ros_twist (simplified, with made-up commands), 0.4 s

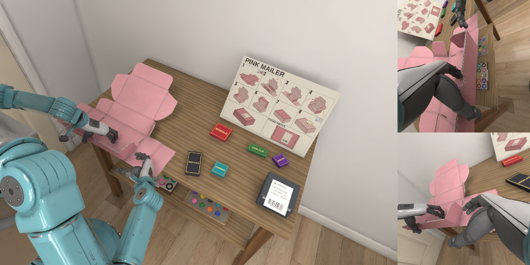R 329 -173 65, 3 92 -39, 97 -12 -21, 79, tips 15 0 124, 21 94 125, 4 94 125. L 371 15 26, 2 24 -97, -66 73 17, 96, tips 15 7 123, 21 -100 126, 4 -106 125. Base. Camera -13 -574 841, 60 24 -76, 46 -88 8

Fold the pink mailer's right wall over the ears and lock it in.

right_twist: {linear: {x: -0.098, y: -0.062, z: -0.047}, angular: {x: 0.39, y: 0.11, z: -0.17}}
right_gripper: {position: 0.091}
right_thumb: {thumb_x: 0.000, thumb_y: -0.012, thumb_z: 0.000}
right_index: {index_x: 0.000, index_y: 0.013, index_z: 0.000}
right_middle: {middle_x: 0.000, middle_y: 0.012, middle_z: 0.000}
left_twist: {linear: {x: 0.000, y: 0.000, z: 0.000}, angular: {x: 0.00, y: 0.00, z: 0.00}}
left_gripper: {position: 0.081}
left_thumb: {thumb_x: 0.000, thumb_y: 0.000, thumb_z: 0.000}
left_index: {index_x: 0.000, index_y: 0.000, index_z: 0.000}
left_middle: {middle_x: 0.000, middle_y: 0.000, middle_z: 0.000}
cmd_vel: {linear: {x: 0.000, y: 0.000}, angular: {z: 0.000}}
